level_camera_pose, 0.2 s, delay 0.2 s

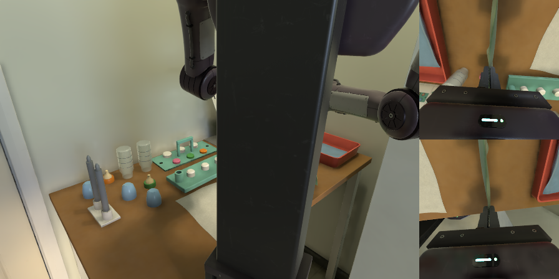R 328 421 835, 6 100 4, 77 -7 63, 2. L 230 422 956, 6 100 4, -77 7 -63, 2. Base. Camera 556, -1 41 91, 100 1 0
R582605459506600504577493563002 L557605489506600504423507437002 B500500500

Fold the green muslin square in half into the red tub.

R587592462521596518573472562000 L562592492521596518427527438000
